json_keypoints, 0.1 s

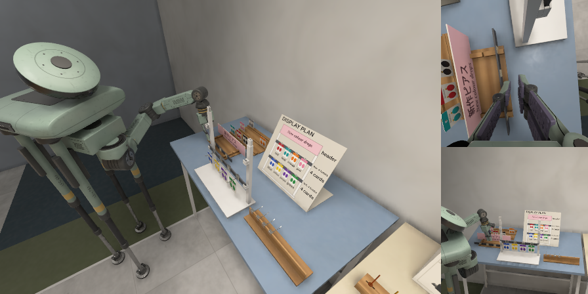R 538 365 116, 18 -10 -98, -74 -67 -7, 14. Base. Camera 975 -492 747, -32 73 -60, 93 36 -7
{"arm": {"points": [516.4, 376.9, 233.6, 550.8, 376.1, 117.4, 525.5, 353.5, 115.0]}, "base": [0.0, 0.0, 0.000]}

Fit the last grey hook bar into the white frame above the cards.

{"arm": {"points": [532.5, 405.8, 210.5, 562.8, 403.3, 93.2, 540.3, 377.7, 92.9]}, "base": [-0.1, -0.2, 0.000]}
